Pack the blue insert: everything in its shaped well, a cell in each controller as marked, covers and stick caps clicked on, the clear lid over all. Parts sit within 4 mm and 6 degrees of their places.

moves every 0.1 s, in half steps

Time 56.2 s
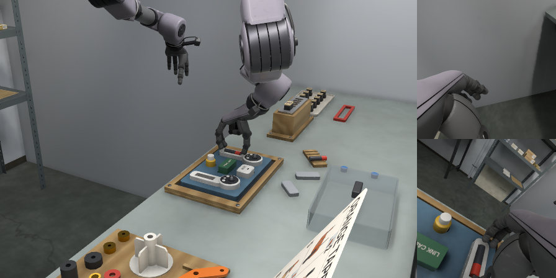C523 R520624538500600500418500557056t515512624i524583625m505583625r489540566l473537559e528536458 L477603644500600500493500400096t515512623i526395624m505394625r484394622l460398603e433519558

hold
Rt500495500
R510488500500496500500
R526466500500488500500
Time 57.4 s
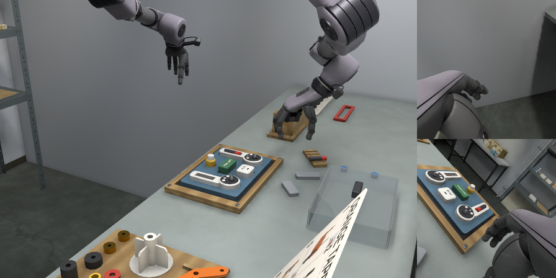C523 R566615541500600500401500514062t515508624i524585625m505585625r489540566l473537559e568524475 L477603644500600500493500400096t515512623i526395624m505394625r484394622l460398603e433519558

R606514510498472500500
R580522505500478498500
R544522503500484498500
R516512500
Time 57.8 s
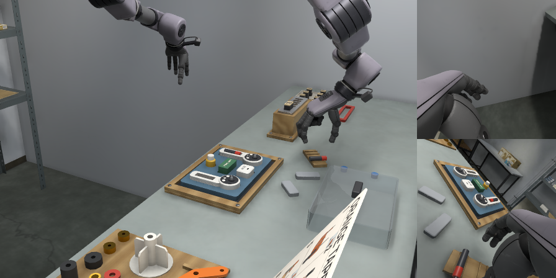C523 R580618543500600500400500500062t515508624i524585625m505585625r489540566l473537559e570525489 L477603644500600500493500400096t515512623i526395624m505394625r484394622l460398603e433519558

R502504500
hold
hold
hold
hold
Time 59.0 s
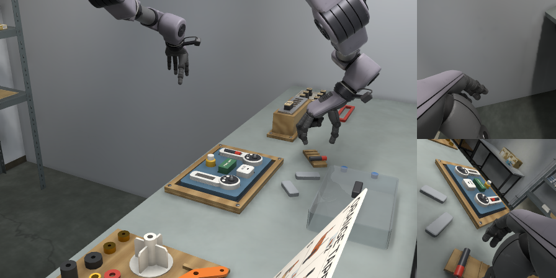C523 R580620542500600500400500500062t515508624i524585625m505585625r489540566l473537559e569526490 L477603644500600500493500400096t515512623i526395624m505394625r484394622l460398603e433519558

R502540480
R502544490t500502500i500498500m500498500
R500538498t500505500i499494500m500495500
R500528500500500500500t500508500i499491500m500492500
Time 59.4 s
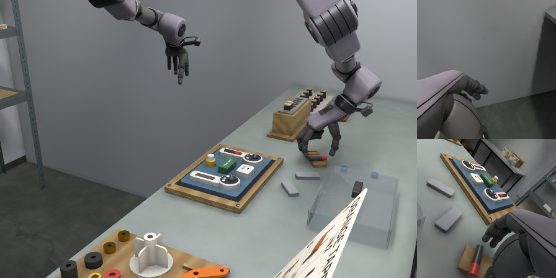C523 R581628539500600500400500500057t515510624i524582625m505583625r489540566l473537559e565529495 L477603644500600500493500400096t515512623i526395624m505394625r484394622l460398603e433519558

R500514500t500510500i499490500m500490500
Rt500504500i500495500m500495500
Rt500499500i500499500m500499500
Rt501504499i500497499m500499499r500500499
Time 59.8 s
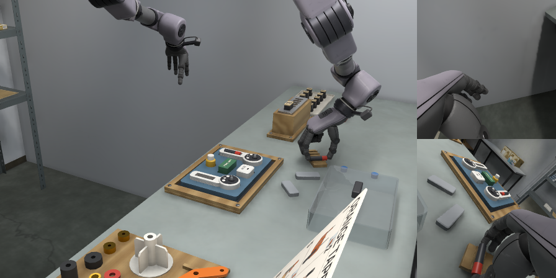C523 R580630539500600500400500500046t515515625i523577625m505575625r489540566l473537559e564530497 L477603644500600500493500400096t515512623i526395624m505394625r484394622l460398603e433519558

R498496498500502500500t501511499i500495500m500497499r500500497l500500498
R492474494500506500500t501515498i499493499m500495499
R478450488500512500500t501513498i499492499r500500497l500500497
R446442473500518500500t501513498i499488498m500495499r500500497
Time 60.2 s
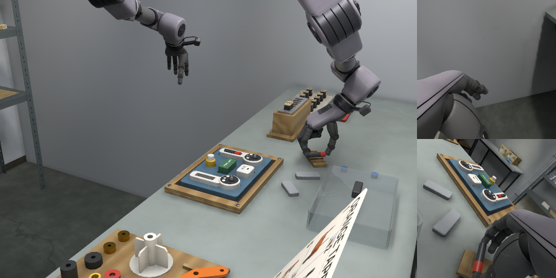C523 R579625538500600500400500504041t514519624i523578626m505570624r489540563l473537557e567528488 L477603644500600500493500400096t515512623i526395624m505394625r484394622l460398603e433519558

R411446459500522500500i499487498r500500497l500500498
R385462446500524502500i499486498r500500497l500500498
R379478444500524502500t503513498i499487498m500499500r500501497l500500498
R379492444502524502500
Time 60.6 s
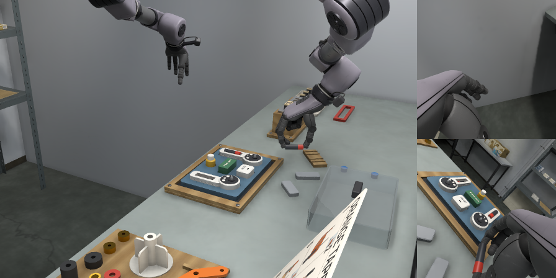C523 R558616528501600499402501520039t514518624i523577626m505567623r489540559l473537554e568519464 L477603644500600500493500400096t515512623i526395624m505394625r484394622l460398603e433519558

R379498444502524502500r500501498l500501498
R379500442500524502500
R381500444500524502500
R381500444500524502500r500501499l500501499
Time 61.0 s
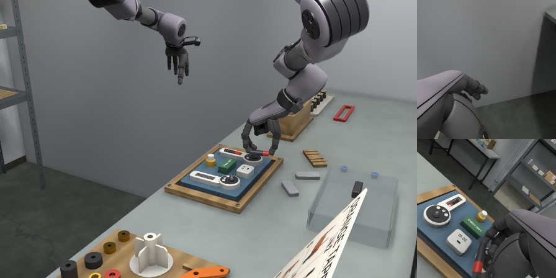C523 R533616517500600500407500537039t515518624i523577626m505567623r488541557l473538552e551520446 L477603644500600500493500400096t515512623i526395624m505394625r484394622l460398603e433519558

R381502446502524502500
R383506446500524500500
R389512448500522500500
R411524459500520500500r500501499l500501499
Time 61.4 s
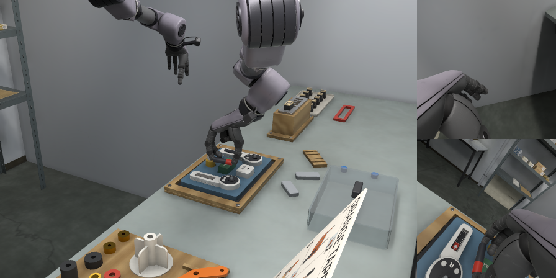C523 R509617506500600500415500552039t515518624i523577626m505567623r488542556l473539552e520519434 L477603644500600500493500400096t515512623i526395624m505394625r484394622l460398603e433519558

R438530471500514500500
R470520486500508500500
R490506496
hold
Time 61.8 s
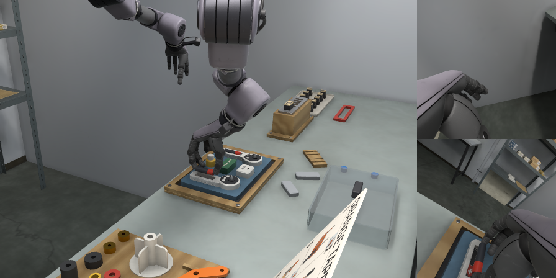C523 R501621502500600500419500558039t515518624i523577626m505567623r488543555l472540551e509518433 L477603644500600500493500400096t515512623i526395624m505394625r484394622l460398603e433519558

R500500500
hold
R500504498
R498506498
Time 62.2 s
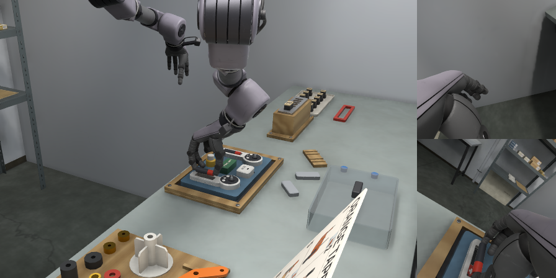C523 R501622502500600500418500558039t515518624i523577626m505567623r488543555l472540551e509518433 L477603644500600500493500400096t515512623i526395624m505394625r484394622l460398603e433519558

R498508500
R498508500
R500508500
R500508500t502510499i499490499
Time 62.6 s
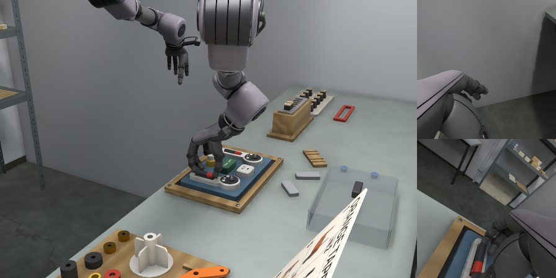C523 R500624501500600500418500558039t515518624i523577626m505567623r488543555l472540551e508519434 L477603644500600500493500400096t515512623i526395624m505394625r484394622l460398603e433519558

Rt501503500i500497500
Rt500499500i500501500
Rm500501500
Rt500499500i500501500m500502500
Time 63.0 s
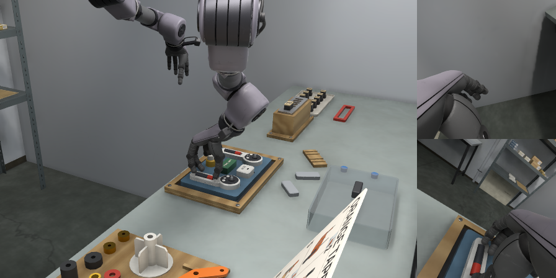C523 R500624502500600500418500558041t515517624i523579626m505567623r488543555l472540551e509519434 L477603644500600500493500400096t515512623i526395624m505394625r484394622l460398603e433519558

Rm500502500
Rt500497500i500503500m500506501r500499502l500499502
Rt500494500i501506500m500512501r500498506l500499504
Rm500512501r500498508l501498505
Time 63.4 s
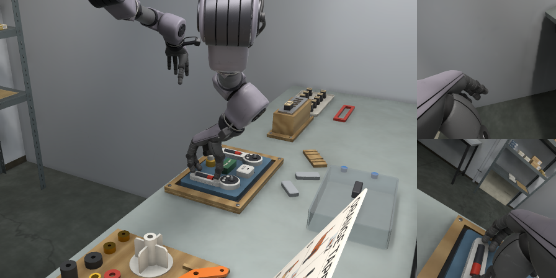C523 R500624501500600500418500558052t515513625i524583626m505577624r488541559l473539554e509519434 L477603644500600500493500400096t515512623i526395624m505394625r484394622l460398603e433519558

Ri500502500m500508501r500498506l500498505
Ri500499500r500499504l500499504
Rt500498500r500500503l500500503
Rm500501500
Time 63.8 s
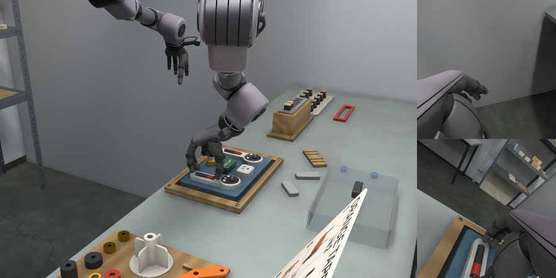C523 R500624502500600500418500558056t515512624i524584626m505582625r489540565l473537559e509519434 L477603644500600500493500400096t515512623i526395624m505394625r484394622l460398603e433519558

Rt500497500l500500501
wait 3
Rt501497500
R502500500
hold
Rt500497500
hold
Rt499496500
R506498500
R520480504500504500500
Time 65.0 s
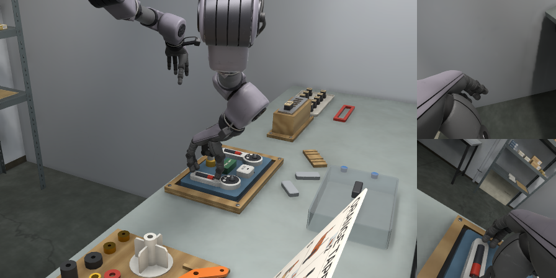C523 R500624502500600500418500558057t516511624i524583626m505583625r489540566l473537559e509519434 L477603644500600500493500400096t515512623i526395624m505394625r484394622l460398603e433519558

R542464509500506500500
R574462519500510500500t499500500
R604472528500512500500t500502500m500498500
R619482534500514500500t500506500i500496500m500495500
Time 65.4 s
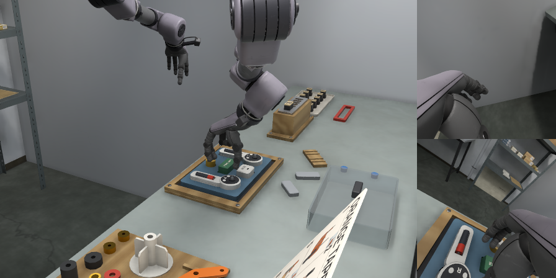C523 R511618504500600500422500562060t515509624i524583626m505583625r489540566l473537559e525516432 L477603644500600500493500400096t515512623i526395624m505394625r484394622l460398603e433519558

R623490534500514500500t500508500i499492500m500492500
R623498534500514500500t500510500i499490500m500490500
R625500534500514498500t500511500i499490500m500495500
R626500532500514498500t500509500m500495500
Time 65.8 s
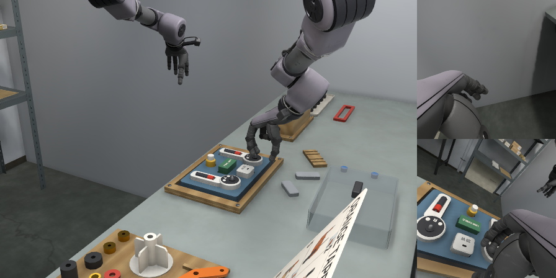C523 R537616511500600500428500570041t515518625i523574626m505573625r489540566l473537559e555511440 L477603644500600500493500400096t515512623i526395624m505394625r484394622l460398603e433519558

R622500532500512500500t500503500i500496500m500496500
R622500532500512500500i500497500m500499500
R625500534500514498500t501505499i500496499m500497499r500500499l500500499
R622502532500514498500t500502500i500500499m500499500r500499500l500500501
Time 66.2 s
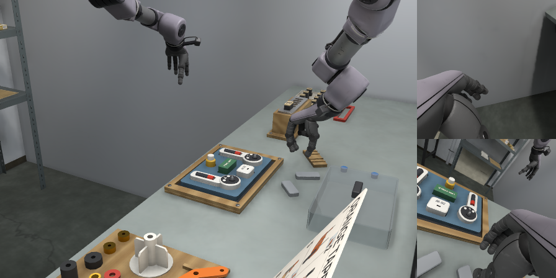C523 R566616519500600499436501577029t515525624i522567626m505569625r489540566l473537559e576503453 L477603644500600500493500400096t515512623i526395624m505394625r484394622l460398603e433519558

R623504534500514500500i500501500l500500501
R619508534500514500500r500500501
R614512530500514500500
R588522523500510500500
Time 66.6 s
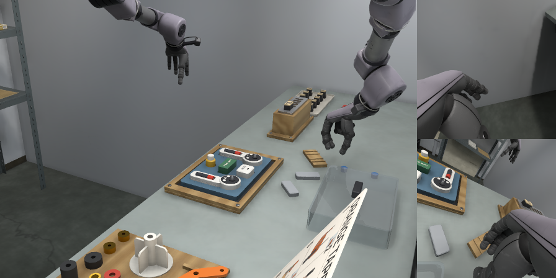C523 R588617525500600499443501582028t515526625i522568625m505568625r489540566l473537560e582504466 L477603644500600500493500400096t515512623i526395624m505394625r484394622l460398603e433519558

R562528517500508500500
R528524508
R510510500
hold
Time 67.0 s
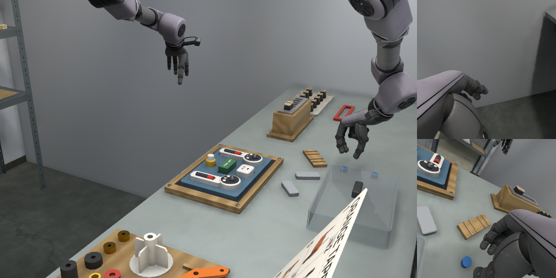C523 R599621528500600500447500585028t515525625i522568626m505568625r489540566l473537560e580511472 L477603644500600500493500400096t515512623i526395624m505394625r484394622l460398603e433519558

R500500498
hold
hold
R498500500
hold
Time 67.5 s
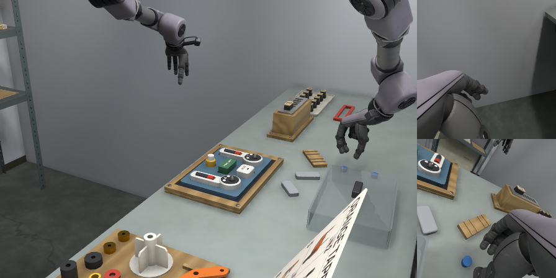C523 R599621528500600499447500585028t515525625i522568626m505568625r489540566l473537560e580511472 L477603644500600500493500400096t515512623i526395624m505394625r484394622l460398603e433519558

hold
hold
R490514498
R484528494
R484542494
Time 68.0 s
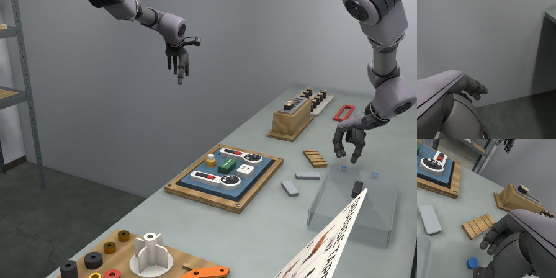C523 R597625527500600499447500585028t515525625i522568626m505568625r489540566l473537560e578513472 L477603644500600500493500400096t515512623i526395624m505394625r484394622l460398603e433519558

R492544498t500503500i500498500m500498500
R496538500t500506500i499494500m500495500
R498528500m500495500
R500516500t500505500i499494500m500495500
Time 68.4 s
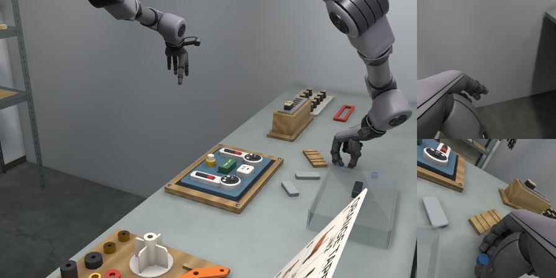C523 R596632527500600500447500585019t515530625i522563626m505564625r489540566l473537560e573520477 L477603644500600500493500400096t515512623i526395624m505394625r484394622l460398603e433519558

Rt500505500i499494500m500495500
Rt500505500i499494500m500495500
Rt500501499i500498499m500499499
R500498498500502500500t500506498i500497499m500498499r500500499l500500499
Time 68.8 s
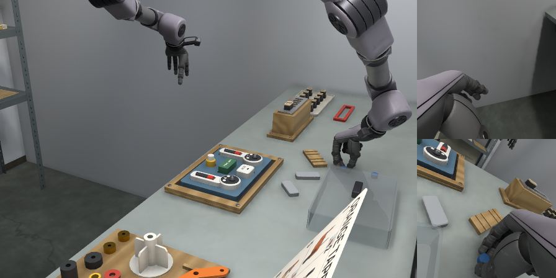C523 R596633527500600499447500585014t515532625i522560626m505561625r489540566l473537560e573521478 L477603644500600500493500400096t515512623i526395624m505394625r484394622l460398603e433519558

R498476498500506500500t501508497i500496498r500500497l500500497
R490448500500512500500
R464432499500516498500m500497499r500500497l500500497
R434430499500520500500t501505499r500500497l500500498
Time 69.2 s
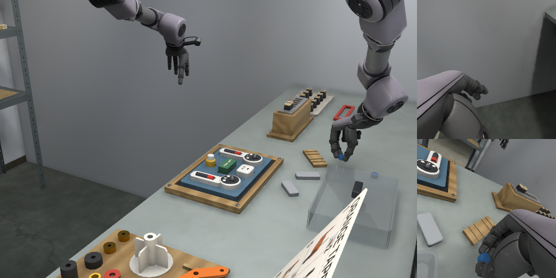C523 R593624527501600499454501589012t515533624i522559625m505561626r489540563l473537557e578511467 L477603644500600500493500400096t515512623i526395624m505394625r484394622l460398603e433519558

R416448499502520502500t501506499r500500497l500501498
R412464501502518502500r500501498l500501498
R410480503502518502500r500501498
R406488505502518500500l500501499
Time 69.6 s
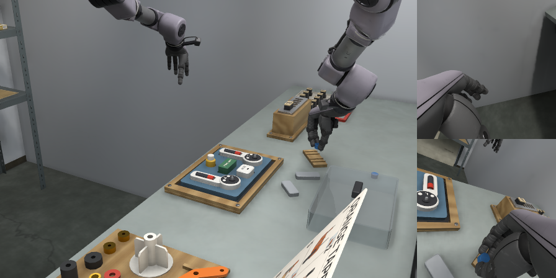C523 R573615527500600499467501594013t515533625i522559625m505561626r488541560l473538554e574505453 L477603644500600500493500400096t515512623i526395624m505394625r484394622l460398603e433519558

R402494503502520500500
R394498502500522500500
R390500502500524500500t500505499i500497500
R388504502500524498500i500498500
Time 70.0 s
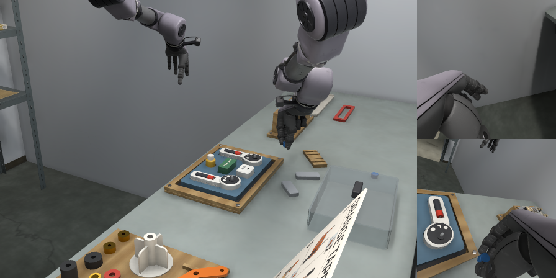C523 R554615527499600499480501598013t515533625i522559626m505561626r488541559l473539554e550516441 L477603644500600500493500400096t515512623i526395624m505394625r484394622l460398603e433519558

R388510500500522498500r500500501
R408518501500518500500l500500501
R436524501502514500500i500497499
R466518501
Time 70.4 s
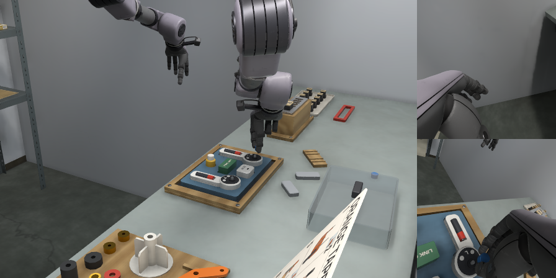C523 R534618527500600500495500600013t515532625i522559626m505561626r488541560l473539555e523524439 L477603644500600500493500400096t515512623i526395624m505394625r484394622l460398603e433519558

R486508500
R500500500500500500500
R502500500
hold
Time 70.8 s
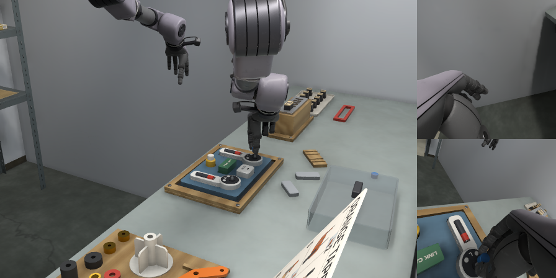C523 R533619527500600500495500600013t515532625i522559626m505561626r488541560l473539555e520524439 L477603644500600500493500400096t515512623i526395624m505394625r484394622l460398603e433519558

R500504498
R500506494500502500500
R498508494
R500510498
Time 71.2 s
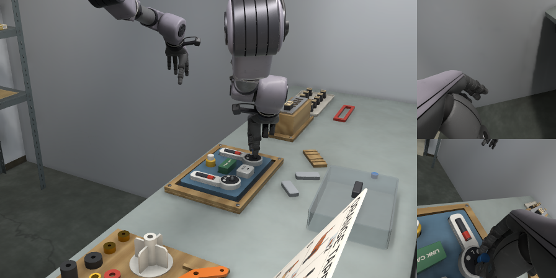C523 R533620527500600500496500600013t515532625i522559626m505561626r488541560l473539555e519524439 L477603644500600500493500400096t515512623i526395624m505394625r484394622l460398603e433519558

R500512500
R500512500m500498499
Rt501503499i500499499m500499499
Rt500499500i500501500m500501500
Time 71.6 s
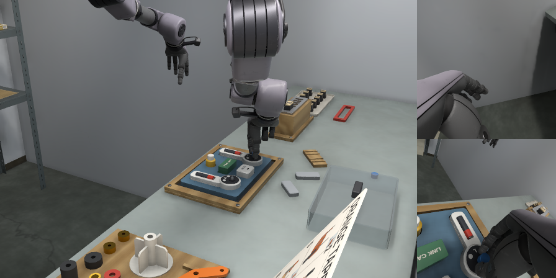C523 R533622527500600500496500600014t515532625i522560625m505561625r488541560l473539555e519525440 L477603644500600500493500400096t515512623i526395624m505394625r484394622l460398603e433519558

hold
Rt500499500i500501500m500501500
Rt500499500i500501500m500501500
Rt500498500i500502500m500502500
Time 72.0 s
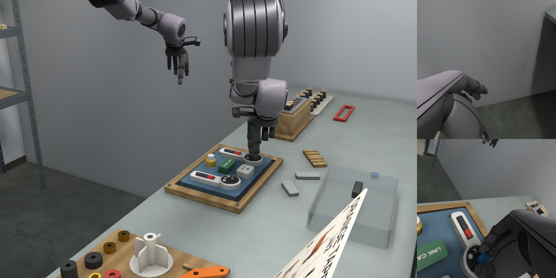C523 R533622527500600500496500600016t515530625i522561626m505562625r488541560l473539555e519525440 L477603644500600500493500400096t515512623i526395624m505394625r484394622l460398603e433519558

Rt500495500i501505500m500505500r500500501
Rt500497500i501506500m500504500r500499503l500499502
Ri500504500r500499504l500499504
Rr500499504l500499504
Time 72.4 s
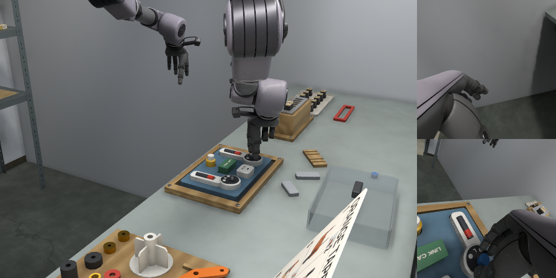C523 R533622527500600500496500600025t515527625i522567626m505567625r489540564l473538558e519525440 L477603644500600500493500400096t515512623i526395624m505394625r484394622l460398603e433519558

hold
hold
R500492500r500500501
R500484500
R502480506
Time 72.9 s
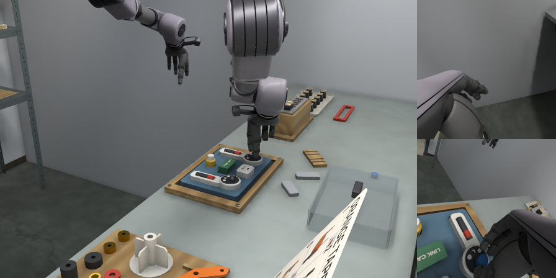C523 R533620527500600500496500600025t515527625i522567626m505567625r489540566l473538559e519525439 L477603644500600500493500400096t515512623i526395624m505394625r484394622l460398603e433519558

R504484514
R506490526
R506498532
R504506524
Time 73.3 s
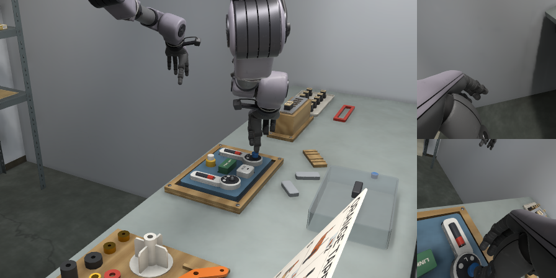C523 R534618531500600500496500600025t515527625i522567626m505567625r489540566l473538559e520526441 L477603644500600500493500400096t515512623i526395624m505394625r484394622l460398603e433519558

R502512510
R500520500
R500526498
R498528496
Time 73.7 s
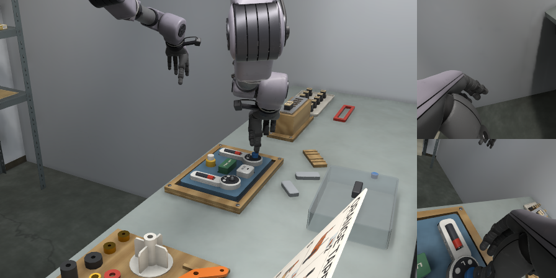C523 R534620533500600500496500600026t515526625i522567626m505567625r489540566l473538559e520527443 L477603644500600500493500400096t515512623i526395624m505394625r484394622l460398603e433519558

Rt500502500
Rt499503500
hold
R500522496504502500500
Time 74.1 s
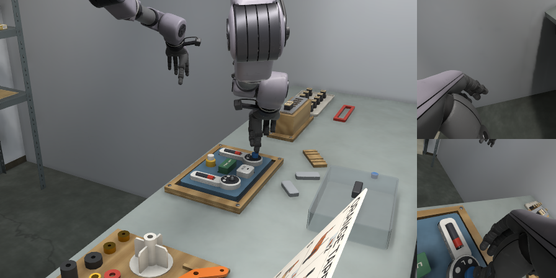C523 R535620533500600498496502600026t516526624i522567626m505567625r489540566l473538559e520528443 L477603644500600500493500400096t515512623i526395624m505394625r484394622l460398603e433519558

R514508492504514500500t499503500
R536492487504528500500
R568484483504542498500
R594478479502552498500t499498500i500501500m500501500
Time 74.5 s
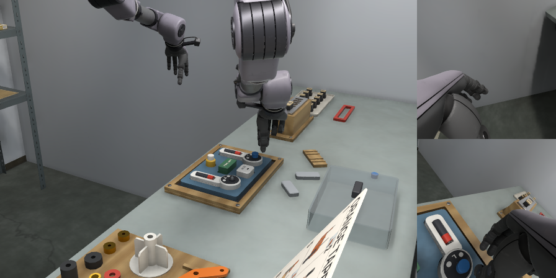C523 R542618531500600499515501599023t515529624i522567626m505567625r489540566l473538559e524526441 L477603644500600500493500400096t515512623i526395624m505394625r484394622l460398603e433520558

R604484478502558500500t500497500i500502500m500502500
R608492476502560500500t500497500
R614498476502562498500
R618498476500564498500
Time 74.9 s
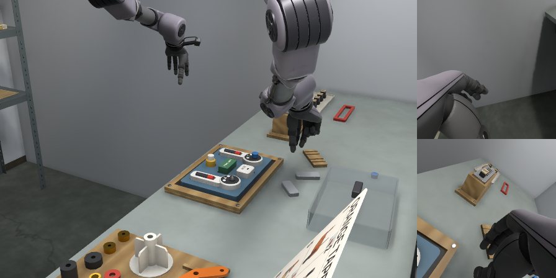C523 R561616526499600500548501587028t515526624i522569626m505568625r489540566l473538559e539521440 L477603644500600500493500400096t515512623i526395624m505394625r484394622l460398603e433520558

R620500476500564498500
R620500474500564498500
R616502474500564498500
R618502474498564498500
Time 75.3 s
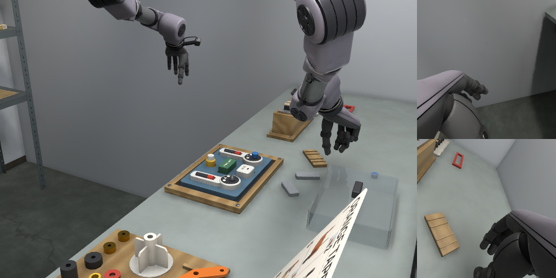C523 R588616521499600500585501553028t515526624i522569626m505569625r489540566l473538559e552518445 L477603644500600500493500400096t515512623i526395624m505394625r484394622l460398603e433519558

R618508476498564498500
R610512476498562498500
R590522479498554498500
R562526487498540498500
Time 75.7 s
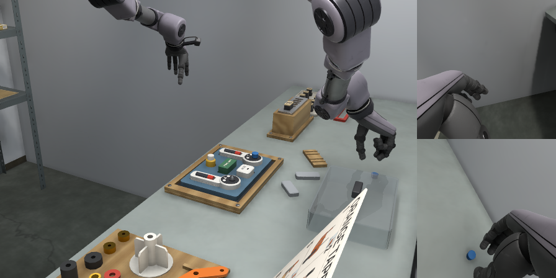C523 R610619516500600500599500514028t515526624i522569626m505569625r489540566l473538559e560519454 L477603644500600500493500400096t515512623i526395624m505394625r484394622l460398603e433519558

R532522492500524500500
hold
R502502496
hold
